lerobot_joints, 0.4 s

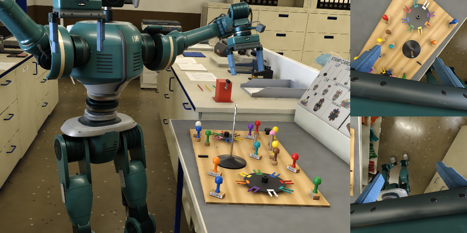R joints -21 135 48 96 -46 99 -143, 388 -269 480, 0 0 -100, 0 -100 0, 110. L joints 163 75 -138 118 102 -90 26, 394 367 378, 31 3 -95, -17 -98 -9, 110. Torso joints 479. Base. Camera 1334 -678 621, -75 58 -30, 60 80 5
{"right_j1.pos": -21.3, "right_j2.pos": 135.4, "right_j3.pos": 47.6, "right_j4.pos": 96.3, "right_j5.pos": -45.9, "right_j6.pos": 99.4, "right_j7.pos": -142.6, "right_grip.pos": 100, "left_j1.pos": 162.7, "left_j2.pos": 75.1, "left_j3.pos": -138.4, "left_j4.pos": 117.8, "left_j5.pos": 101.9, "left_j6.pos": -90.4, "left_j7.pos": 26.0, "left_grip.pos": 100, "t1.pos": 479.4, "forward.pos": 0.0, "left.pos": 0.0, "turn_left.pos": 0.0}

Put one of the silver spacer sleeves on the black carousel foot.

{"right_j1.pos": -21.3, "right_j2.pos": 135.4, "right_j3.pos": 47.6, "right_j4.pos": 96.2, "right_j5.pos": -45.9, "right_j6.pos": 99.5, "right_j7.pos": -142.6, "right_grip.pos": 100, "left_j1.pos": 164.1, "left_j2.pos": 77.6, "left_j3.pos": -140.4, "left_j4.pos": 117.4, "left_j5.pos": 110.1, "left_j6.pos": -101.5, "left_j7.pos": 33.1, "left_grip.pos": 100, "t1.pos": 479.1, "forward.pos": -0.1, "left.pos": 0.0, "turn_left.pos": 0.0}
